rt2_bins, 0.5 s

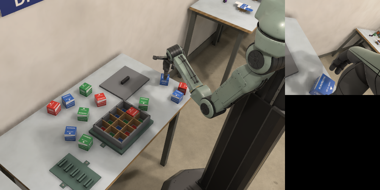R -57 -573 80, 1 1 -100, -71 -70 -1, 68, tips 20 13 149, 31 100 150, 9 100 150, -13 49 79. Base. Camera 987 362 1189, -50 -53 -69, -78 62 9

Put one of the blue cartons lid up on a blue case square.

0 126 127 125 128 128 128 106 128 129 128 128 128 128 128 127 128 128 128 128 128 128 128
